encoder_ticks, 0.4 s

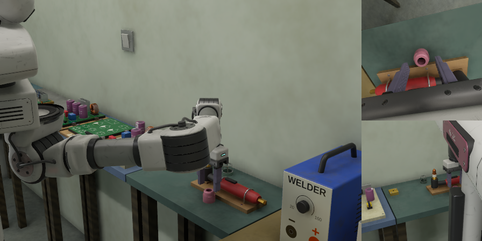R joints 49 100 -92 110 -82 85 -136, 707 53 876, 0 0 -100, -29 96 0, 54. Torso joints 587. Camera 139 -1044 1467, 38 87 -31, 91 -41 -2
2604,3181,1002,3301,1118,3011,496,54,587

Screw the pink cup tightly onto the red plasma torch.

2602,3168,984,3303,1100,2999,499,54,587
